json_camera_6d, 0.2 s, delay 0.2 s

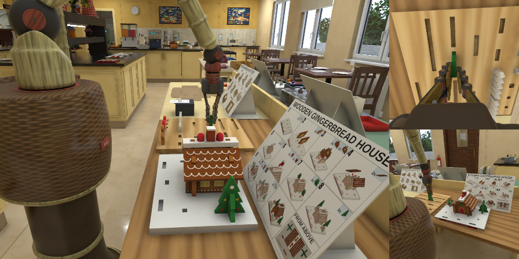R 74 -49 1124, -1 94 35, -100 1 -4, 11. Base. Camera 445, 1 -94 -35
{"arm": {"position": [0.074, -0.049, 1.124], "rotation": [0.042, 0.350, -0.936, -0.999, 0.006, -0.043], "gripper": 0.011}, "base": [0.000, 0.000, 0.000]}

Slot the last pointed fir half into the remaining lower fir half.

{"arm": {"position": [0.074, -0.100, 1.091], "rotation": [0.132, 0.351, -0.927, -0.991, 0.039, -0.127], "gripper": 0.000}, "base": [0.000, 0.000, 0.000]}
